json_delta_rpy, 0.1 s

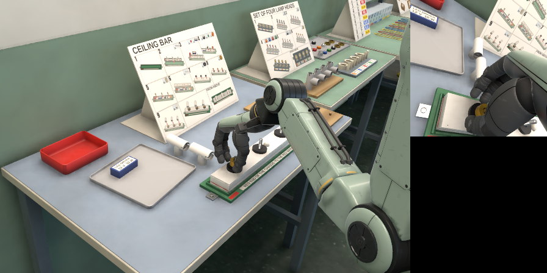R 445 -209 73, 0 0 -100, 92 -38 0, 31, tips 19 32 148, 31 81 150, 8 83 151, -14 48 80. Base. Camera 57 527 624, 47 -73 -50, -82 -57 7

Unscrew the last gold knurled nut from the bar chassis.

{"arm": {"position": {"x": -3.7, "y": -5.5, "z": 0.2}, "grip": 0.25}}
